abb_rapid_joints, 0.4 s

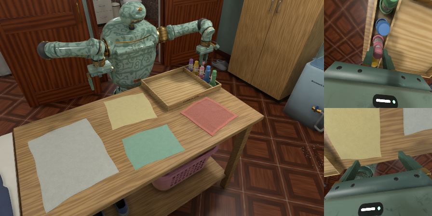R joints 157 68 -119 119 -106 120 -173, 436 -325 180, -1 0 -100, 0 -100 0, 110. L joints 136 70 -103 112 146 -123 86, 478 354 144, 1 1 -100, 0 -100 -1, 25. Torso joints 165. Base. Camera 1393 -556 795, -65 41 -64, 53 85 0
T_ROB_R: MoveAbsJ [157.5,67.6,-119.1,119.4,-106.5,120.3,-172.5], vmax, fine, tool0;
T_ROB_R: g_MoveTo 110.0;
T_ROB_L: MoveAbsJ [135.9,69.7,-102.9,112.5,146.4,-122.8,85.6], vmax, fine, tool0;
T_ROB_L: g_MoveTo 25.5;
Set_torso [165.2];
Set_base [0.0,0.0,0.0];

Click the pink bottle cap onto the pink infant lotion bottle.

T_ROB_L: MoveAbsJ [135.4,69.7,-102.9,112.5,145.7,-122.3,85.3], vmax, fine, tool0;
T_ROB_L: g_MoveTo 15.6;
Set_base [0.2,-0.3,0.0];
